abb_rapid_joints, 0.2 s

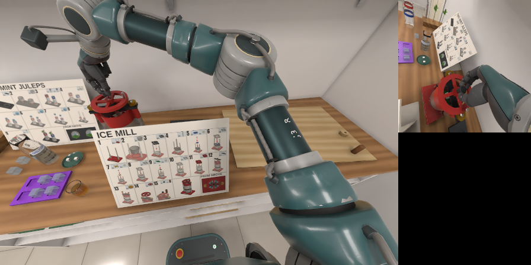R joints 108 -2 -84 65 91 -68 24, 569 239 317, -3 0 -100, 68 73 -1, 14, tips 14 33 125, 24 62 125, 6 62 125, -10 43 56, -22 42 51. Torso joints 638. Base. Head -9 49. Camera 132 -12 556, 65 -10 -75, -15 -99 0
MoveAbsJ [108.0,-1.8,-84.5,65.2,91.5,-67.8,23.9], vmax, fine, tool0;
g_MoveTo 13.9;
Set_thumb [14.5,32.9,124.6];
Set_index [23.8,61.7,125.1];
Set_middle [5.9,61.9,125.2];
Set_ring [-10.3,43.2,56.0];
Set_little [-21.9,41.6,51.1];
Set_torso [637.6];
Set_base [0.0,0.0,0.0];
Set_head [-8.6,48.7];

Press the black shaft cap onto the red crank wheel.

MoveAbsJ [108.0,-1.9,-84.7,65.2,91.2,-67.7,23.9], vmax, fine, tool0;
g_MoveTo 0.0;
Set_thumb [16.1,47.8,119.8];
Set_index [22.6,55.0,123.6];
Set_middle [5.9,55.3,122.7];
Set_ring [-10.6,42.7,55.5];
Set_little [-21.2,40.7,51.9];
Set_base [0.0,0.1,0.0];
